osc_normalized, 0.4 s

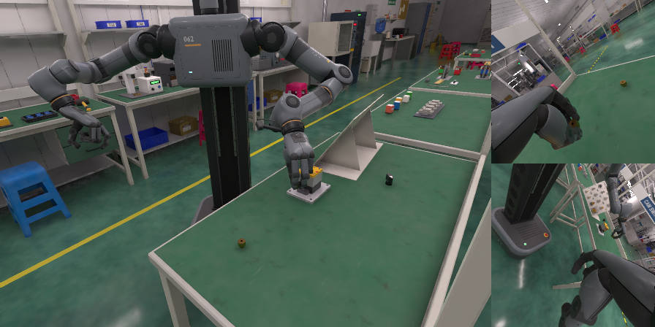R 400 -367 835, 24 -11 -96, -16 98 -15, 36, tips 17 10 114, 27 82 115, 6 44 74, -13 40 67. L 515 288 778, 24 3 -97, -93 -27 -24, 11, tips 17 -33 123, 25 -61 124, 6 -60 124, -13 -42 57. Base. Camera 1150 225 1163, -88 -10 -46, -9 100 -5

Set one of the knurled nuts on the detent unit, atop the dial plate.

[0.000, 0.000, 0.000, 0.000, 0.000, 0.000, 0.25, 0.000, 0.000, 0.000, 0.000, 0.000, 0.000, 0.000, 0.000, 0.000, 0.000, 0.000, 0.000, -0.423, 0.309, 0.110, -0.037, 0.188, 0.164, 1.00, 0.000, 0.000, 0.000, 0.000, 0.000, 0.000, 0.000, 0.000, 0.000, 0.000, 0.000, 0.000, 0.000, 0.000, 0.000]
